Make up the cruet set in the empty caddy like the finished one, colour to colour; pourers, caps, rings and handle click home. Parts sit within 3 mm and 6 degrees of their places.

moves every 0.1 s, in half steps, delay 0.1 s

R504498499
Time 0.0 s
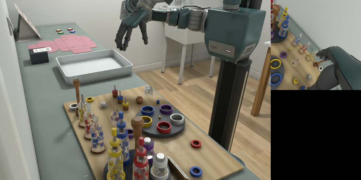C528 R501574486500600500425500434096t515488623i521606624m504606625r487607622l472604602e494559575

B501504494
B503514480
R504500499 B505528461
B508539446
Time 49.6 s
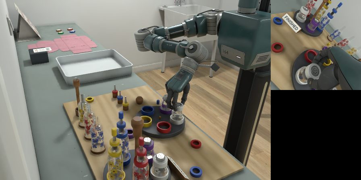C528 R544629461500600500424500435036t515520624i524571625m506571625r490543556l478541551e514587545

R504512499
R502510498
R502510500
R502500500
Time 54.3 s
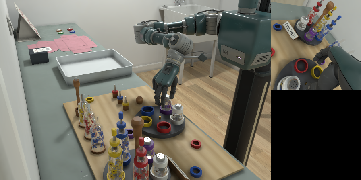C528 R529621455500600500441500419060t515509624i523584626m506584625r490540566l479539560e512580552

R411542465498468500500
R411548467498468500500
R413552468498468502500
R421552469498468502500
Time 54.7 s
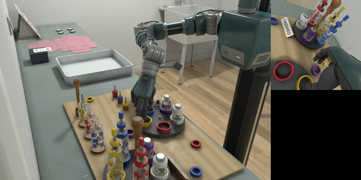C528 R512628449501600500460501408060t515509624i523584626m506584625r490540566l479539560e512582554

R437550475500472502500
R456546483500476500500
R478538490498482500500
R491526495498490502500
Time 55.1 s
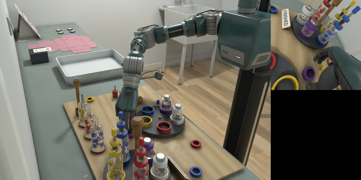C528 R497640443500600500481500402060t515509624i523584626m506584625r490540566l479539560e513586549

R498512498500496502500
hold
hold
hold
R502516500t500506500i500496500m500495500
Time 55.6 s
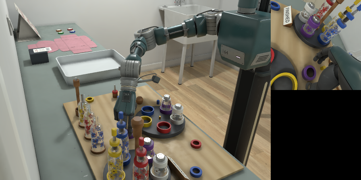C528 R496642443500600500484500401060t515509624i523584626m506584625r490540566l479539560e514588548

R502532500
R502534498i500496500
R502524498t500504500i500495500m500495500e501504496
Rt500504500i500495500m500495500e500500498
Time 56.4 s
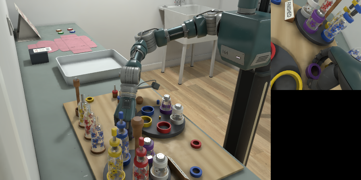C528 R496649443500600500484500401043t515518625i523576626m506575625r490540566l479539560e514590547

Rt500501500i500499500m501500500
Rt501512498i500495499m500496499r500500499l500500499
Rt502523494i499490497m500491497r500500497l501500497
R502496500t502530491i498486496m499487495
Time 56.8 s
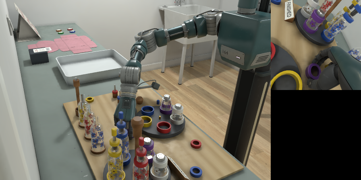C528 R496649443500600500484500401039t515519625i524573626m506573625r490540566l479539560e514590547

R504480501t502528492i498486496r500500497
R507460505500504500500t502528492i498484496m500485496r500500497l501500498
R517444513500506500500l500500498
R528436523500506500500m500486496r500500497l500500498
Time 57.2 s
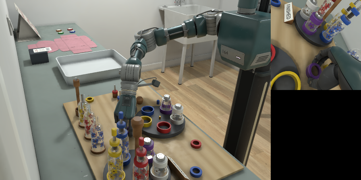C528 R496645443500600500483500401036t515521624i524572625m505572625r490540562l479539556e514588548

R545436537500506500500r500500497l500500498
R557440549500506500500
R565448558500506500500t503529491r500501497l500501498e500472561
R570456561500506500500e504476560
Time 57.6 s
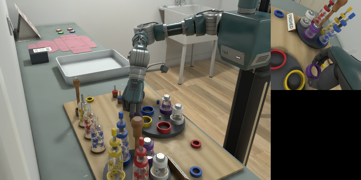C528 R504632451499600500479500402036t515521624i524572625m505572625r491540559l479539554e513583558

R572464565502508498500e507478562
R572468565502508498500r499501499l500501499
R572472565502506500500
R572476565502506500500
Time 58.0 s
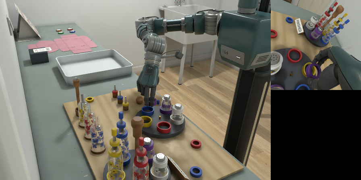C528 R519624465500600499473499404036t515521624i524572625m505572625r490541557l479541552e514578571

R565486558502506500500r500502499l500501499
R555496545502506498500
R538510530
R523518518500502500500
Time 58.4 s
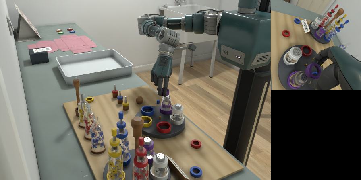C528 R531620476499600500469500405036t515521624i524572625m505572625r490542556l478542551e517577580

R512514508
hold
hold
R502502498
R502506498
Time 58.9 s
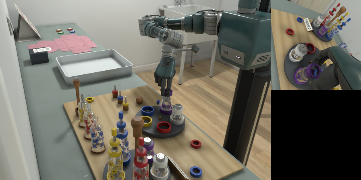C528 R535623480499600500468500405036t515521624i524572625m505572625r490543556l478542551e518579583

R502508500
R502510500
R502512500
R502512500
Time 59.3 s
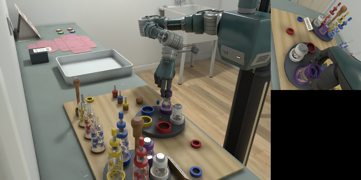C528 R535625480500600500468500405036t515521624i524572625m505572625r490543556l478542551e518580583

R504510499
R504510499
R502512500
R502512500
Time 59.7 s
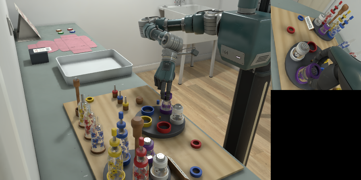C528 R535627480500600500468500405036t515521624i524572625m505572625r490543556l478542551e518581583

R502510500
R504510497
R502512498
R502512500
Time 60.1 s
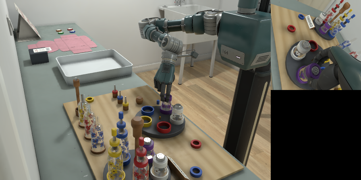C528 R535630480500600500468500405036t515521624i524572625m505572625r490543556l478542551e519582583

R502510500
R504510499
R502512500
R502498500
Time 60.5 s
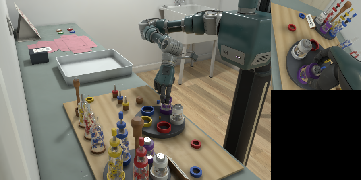C528 R535632480499600500468499405036t515521624i524572625m505572625r490543556l478542551e519584583

R502498500
hold
hold
hold
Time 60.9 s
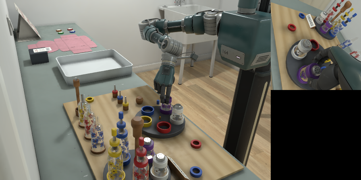C528 R534632480500600500468500405036t515521624i524572625m505572625r490543556l478542551e519584583

hold
R504506499t504534488i498482495m500483494
R504510499t506547479i497474492m500477490
R502514500t506548477i497474491m500476489
R502518500t506549476i497472491m500475489
R504522501
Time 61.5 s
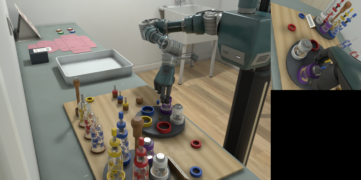C528 R534632480499600499468499405035t515522624i524571625m506571624r490543556l478542551e519584583

R504528501
R504536501
R505540503
R505538503504500497500
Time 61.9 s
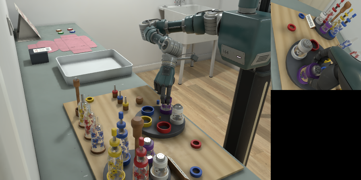C528 R534633479499600498468498405034t515521624i526570625m507571624r490543556l478542551e519585583

hold
hold
R503524504t504540485i496481494m499482494
R502514502t501515498i498493499m500494499
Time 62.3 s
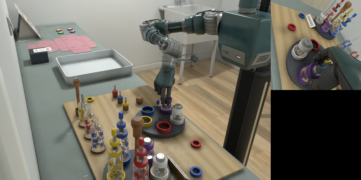C528 R534633479498600498468498405034t515521624i526569625m507570623r490543556l478542551e519585583

R502508502t500499500i500501500m500500501
R502502502t500499500m500501500
Rt500499500i500502500m500502500
R504500501t500499500i500502500m500502500
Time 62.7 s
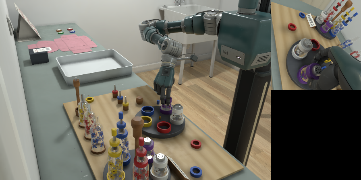C528 R534633479500600500468500405039t514518624i526571625m506572624r490543556l478542551e519585583

R504500501t500495499i500506500m500506500r500499501l500499501
Rt501494500i499509500m500511501r500499502l500500503
Rt501496500i498507500r500498506l500499504
Rm500504501r500499504l501497504
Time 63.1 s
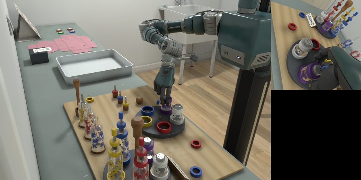C528 R535633480500600500468500405051t515513624i526578625m506580624r490542557l478542553e519585583

R502490500t500497500i499504500m500503500r500498504l501498505
R502470500t500493500i499508500m500506500r500498503l500500503
R497450496m500505500r500499503l500500503
R490436492500502500500
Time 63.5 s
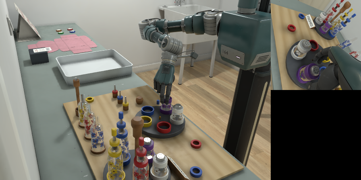C528 R534629480500600500468500405063t515508624i524585625m507587625r490539563l478540558e519583583

R470438481500504500500r500500502e489462486
R442452468500506500500r500500502l501500501
R422466459500506500500
R413476454500506500500r500501501
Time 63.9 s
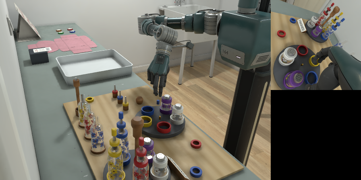C528 R525617475500600500465500406068t515505624i524588625m507588625r490539565l479539559e517576580

R413480454500506502500
R413484454500506502500
R411486455e488488455
R411486453500506500500
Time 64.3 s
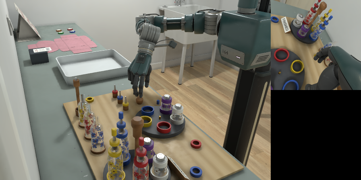C528 R509614466500600500461500408068t515505624i524588625m507588625r490540566l479539560e514575572

R411486453500506502500
R412488452498506502500
R411488455498506502500
R411488455500506502500
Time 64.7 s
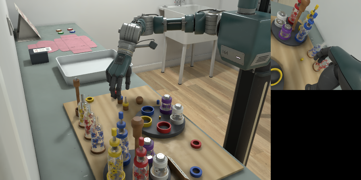C528 R489611456500600501458501409068t515505624i524588625m507588625r490540566l479539560e512573560

R411492455500506502500e500492429
R412500452498506502500e502490420
R420510459498506502500e507498424
R437522466500506502500
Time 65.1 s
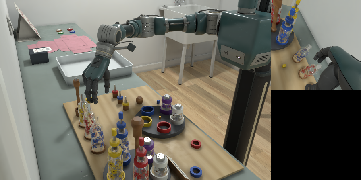C528 R467610445501600500454501411068t515505624i524588625m507588625r490540566l479539560e511571544

R458532479
R480534487
R493524495498502502500
R502512500
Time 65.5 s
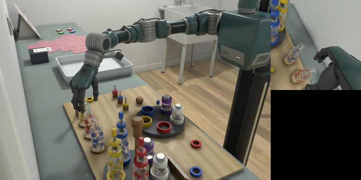C528 R459616441501600501452501412068t515505624i524588625m507588625r490540566l479539560e513573533

hold
hold
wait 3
R504496497
hold
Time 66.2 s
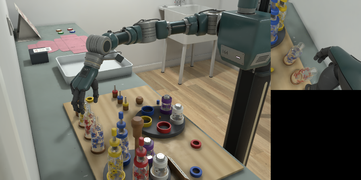C528 R459617441500600500452500412068t515505624i524588625m507588625r490540566l479539560e513574533

hold
hold
R504520501t500504500i500497500m500497500
R504542501t500506500i500495500m500495500
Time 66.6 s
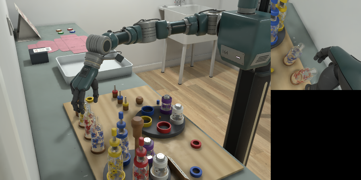C528 R459617441500600500452500412068t515505624i524588625m507588625r490540566l479539560e513574533

R504552501t500506500i500495500
R504546499t500505500i500495500m500495500
R504534499t500505500i500495500m500495500
R504526501i500495500m500495500
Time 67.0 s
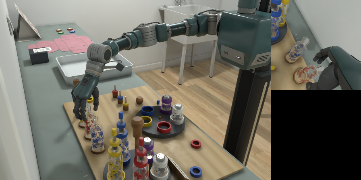C528 R459626441500600500452500413057t515511624i524583625m506583625r490540566l479539560e514579533

Rt500504500i500495500m500495500
R502504500t500504500i500495500m500495500
Rt500504500i500495500m500495500
Rt500504500i500495500m500496500
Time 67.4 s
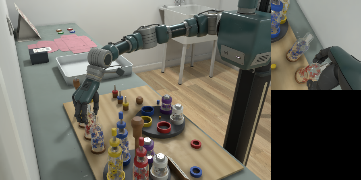C528 R459630441500600500452500413046t515516624i523577625m506577625r490540566l479539560e514581533

Rt500504500i500495500m500496500
Rt500504500i500495500m500496500
Rt499500500i500495500m500499500
Rt500503500i500499500m500499500
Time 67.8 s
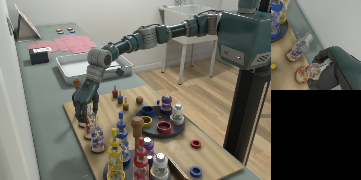C528 R459630441500600500452500413038t515519624i524571625m506572625r490540566l479539560e514581533

R504496501t501511498i500496499m500496499r500500498l500500498
R504480501t502517497i499495498m500493498r500500497
R508462501t501515497i499494498l501500497
R533452500t501516496i499491498m499491497r500500497
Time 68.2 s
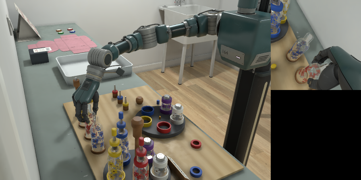C528 R459629441500600500452500413035t515521624i524570625m507572625r490540564l479539558e514581533

R562454503t501516497r500500497l501500497e490478538
R584464506t501518496i499490498m499490497e490478544
R596472505t502520495i499489498m500489497r500500497l500500498
R603482506t502521495r500500497l500500498
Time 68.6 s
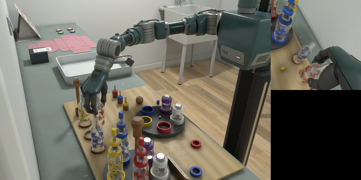C528 R470620442499600500451500413034t515521624i524570625m506571625r491540561l479540555e512576541

R605484506l500500498
R605486506r499501498l500501498
R605486506
R605488506e499492508
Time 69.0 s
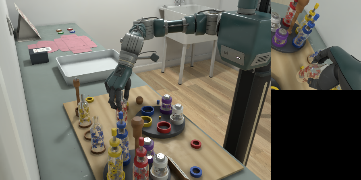C528 R491617444499600500451499413034t515521624i524569625m506571625r491540558l479540553e511575548

R604490504r500501499l500501499e499488504
R604492504
R601498507
R588502505i498490497r500501499l500501499
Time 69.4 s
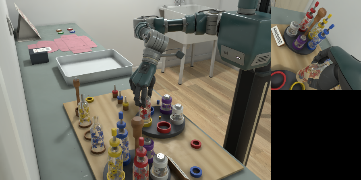C528 R513615445499600500451499413034t515521624i524569625m506571625r490541557l478541552e511573549

R572512504
R549520502
R529522501t502522495r499502499
R514514502
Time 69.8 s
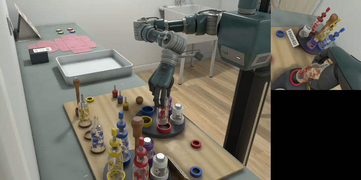C528 R528617446499600500451500413034t515521624i524569625m506571625r490542556l478542551e512575547

hold
hold
hold
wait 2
R500500498
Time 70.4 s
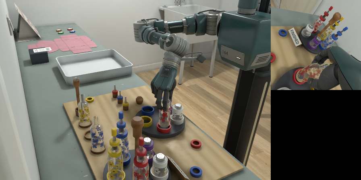C528 R530619447500600500451500413034t515521624i524569625m506571625r489543555l478542551e512576547

hold
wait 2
R504500499
R502502500
R502506500
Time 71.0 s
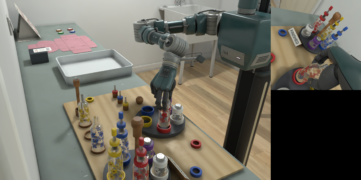C528 R529619447500600500451500413034t515521624i524569625m506571625r489543555l478542551e512577547

R502508500
R504510499
R502510500
R502510500
